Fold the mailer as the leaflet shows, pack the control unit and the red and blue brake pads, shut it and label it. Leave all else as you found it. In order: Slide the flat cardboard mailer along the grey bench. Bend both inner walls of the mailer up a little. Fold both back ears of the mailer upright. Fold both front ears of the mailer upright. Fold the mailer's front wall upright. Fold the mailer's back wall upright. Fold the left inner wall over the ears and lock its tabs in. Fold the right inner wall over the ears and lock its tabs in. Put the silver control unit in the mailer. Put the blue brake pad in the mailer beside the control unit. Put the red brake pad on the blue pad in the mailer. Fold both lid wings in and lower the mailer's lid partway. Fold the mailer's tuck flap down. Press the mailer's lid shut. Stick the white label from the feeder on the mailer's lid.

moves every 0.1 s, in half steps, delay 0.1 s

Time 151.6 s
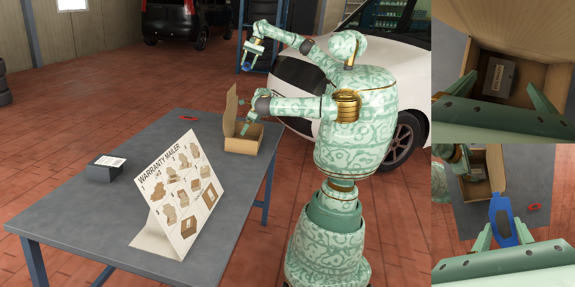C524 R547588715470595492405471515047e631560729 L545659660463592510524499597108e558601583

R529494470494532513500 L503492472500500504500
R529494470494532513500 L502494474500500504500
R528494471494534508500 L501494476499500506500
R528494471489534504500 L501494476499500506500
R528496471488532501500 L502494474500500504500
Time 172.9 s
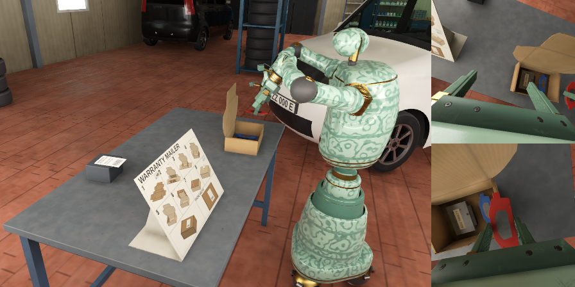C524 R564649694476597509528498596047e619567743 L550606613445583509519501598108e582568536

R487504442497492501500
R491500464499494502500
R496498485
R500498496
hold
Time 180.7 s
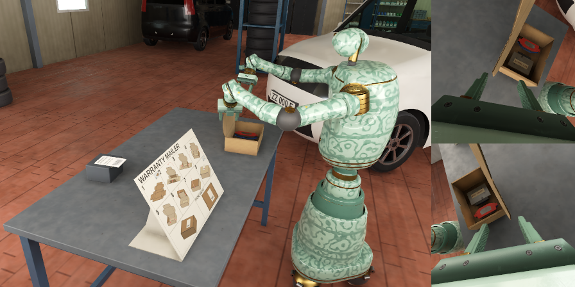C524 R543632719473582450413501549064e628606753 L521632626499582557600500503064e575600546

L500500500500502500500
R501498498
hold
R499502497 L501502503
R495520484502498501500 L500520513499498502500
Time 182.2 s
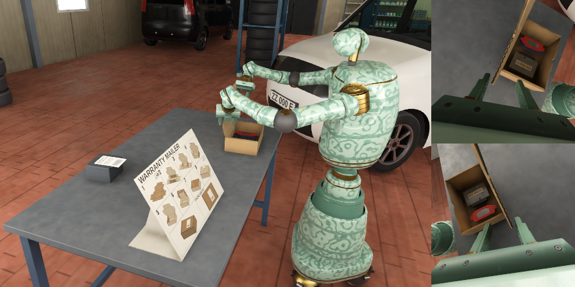C524 R540641713474582449411500546034e625611749 L520641631499582557600500501040e574604552

R500500500500500500476 L502498501500500500474
hold
hold
R505500498502510501500 L504498500500490500500
R510500494502524501500 L511498501500476500500
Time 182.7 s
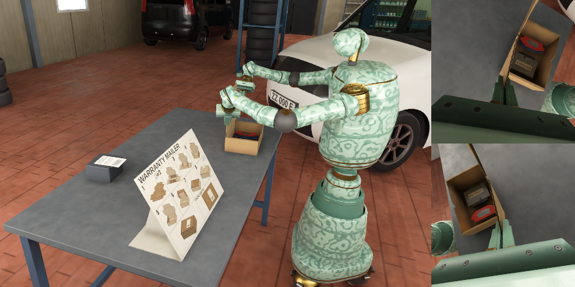C524 R540641713473582449411500546002e625611749 L520641631499582557600500502002e574604552

R513500491502534501500 L516500504499466502500
R514500489500538500500e531512518 L518500504500462500500
R513500488500538500500 L518500504500462500500
R513498488501536498500 L517500506498464499500
R512498486501536498500 L517498506498464499500
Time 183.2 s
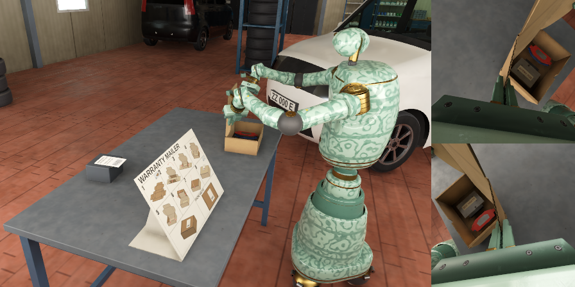C524 R544641711458582461432499573002e633614754 L524641632479582554594501535002e577604544

R512498486500536500500 L516500508498464499500
R510500485500536500500 L516500508500464500500
R508498484500536500500 L515500510498464499500
R508498484501536498500 L514500512498464499500
R506498483501536498500 L513500511498464499500
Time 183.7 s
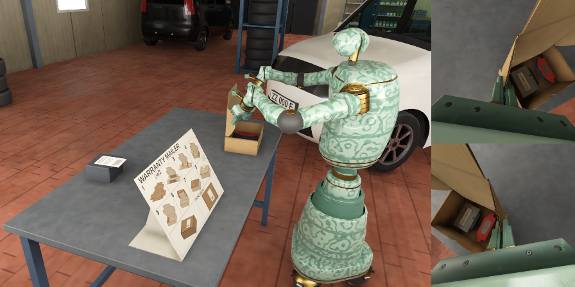C524 R546641707447582479462500593002e636614755 L529641635462582543576500565002e577602543

R506498483500536500500 L512500513498464499500
R504498482500534500500 L512500513498464499500e484486532
R503498481500534500500 L511500514498464499500e484484537
R503500481500536500500 L509500513498464499500
R503500481500536500500 L508500515498464499500
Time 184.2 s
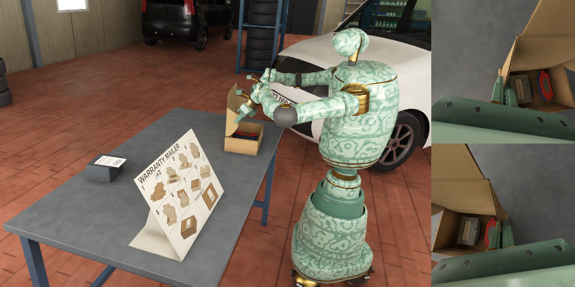C524 R547641702443582498497500600002e631613752 L532641638450582527548500588002e573599551

R500500482500536500500 L506500514499464502500
R498500481500536500500 L505500516497464501500
R497500483500536500500 L504498515497464501500
R502502483502530505500 L507502513502470505500
R511508487504518515500 L513508506504480515500
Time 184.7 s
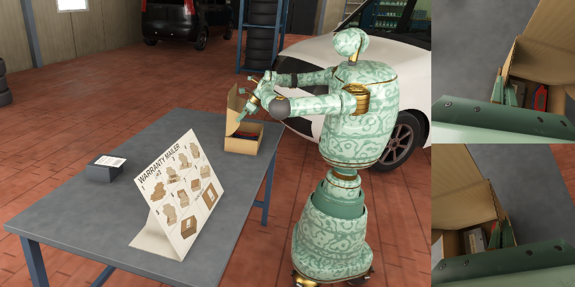C524 R547641697446582519532500595002e621612744 L533641643443582509515500599002e570596565

R518514491505508525500 L519514498504490527500
R525520495507500530500 L523518494504500531500
R527522496511494532500 L525522490505506534500
R526524497511492532500 L523524489504506533500
R523526498511494532500 L522526491504506533500
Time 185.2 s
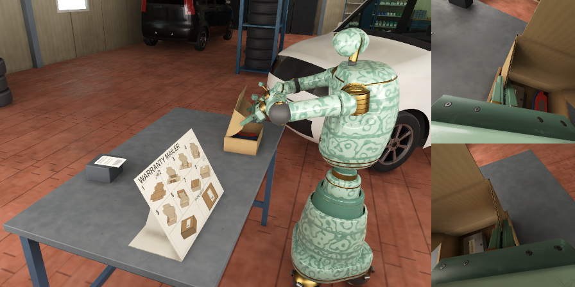C524 R552646695425562525534503594002e626620745 L539645642422562512512496599002e570602565

R523528498511494532500 L521528493504506533500e509538496
R523530498512494530500 L520530492502506532500e511538501
R521532499510496530500 L517530493502504532500e512542504
R516532499509498527500 L514530494503504530500e516548504
R513530500510498525500 L511530496504502529500e521554502
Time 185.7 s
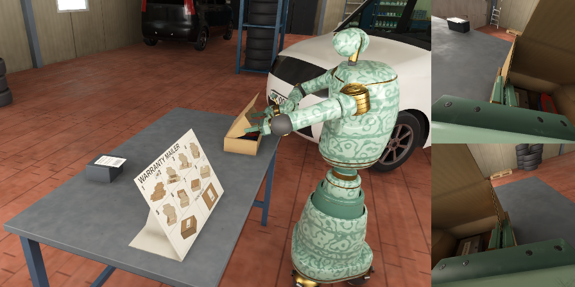C524 R558653695408530526528503596002e635628747 L544653640407530519519496598002e573613564

R510526498506498519500 L510524498504502520500e521548499
R507516499504498509500 L507516499499500511500e515532496
R505510498502498501500 L505508498498500504500e508516497
R504506497501500498500 Le504504497
hold
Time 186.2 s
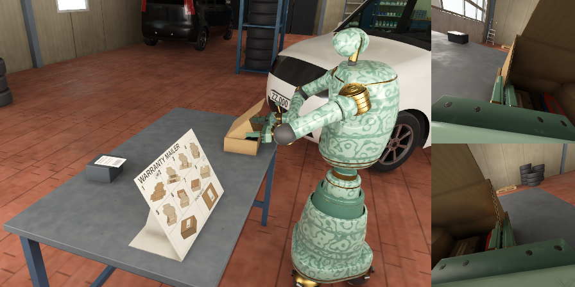C524 R559657695404515525526502597002e638632746 L545657639403514521521497598002e578624563

R503504499 L502502501
hold
R503504499500500496514
hold
hold
hold
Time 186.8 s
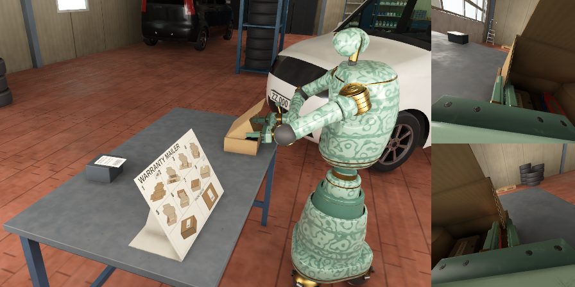C524 R559658695405515525526502597016e638632746 L545657639403514521521497598002e578624563

R514496498
R540492491
R561490486e522516504
R564488483e523516503
R552492513501498498500e531496522
